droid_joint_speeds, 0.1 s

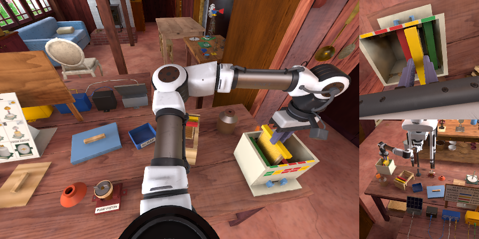R joints 2 107 81 106 -109 -93 -109, 488 -397 205, 0 0 -100, 3 100 0, 18. Torso joints 664. Base. Camera 251 -14 599, 70 -12 -70, -17 -99 0

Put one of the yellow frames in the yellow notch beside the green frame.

[0.00, -0.15, 0.17, 0.10, 0.19, 0.14, -0.05, 0.89, -0.001, 0.000, 0.000, 0.00]
